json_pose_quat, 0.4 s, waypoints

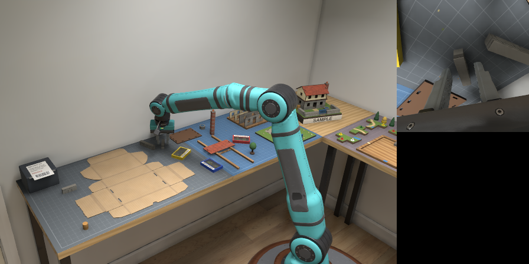R 811 216 29, 21 -15 -97, 58 81 0, 34. Base. Camera -553 1078 942, 69 -55 -47, -61 -79 3
{"arm": {"position": [0.811, 0.216, 0.029], "rotation": [0.123, 0.303, 0.944, -0.041], "gripper": 0.034}, "base": [0.000, 0.000, 0.000]}

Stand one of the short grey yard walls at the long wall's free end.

{"arm": {"position": [0.814, 0.215, 0.017]}}
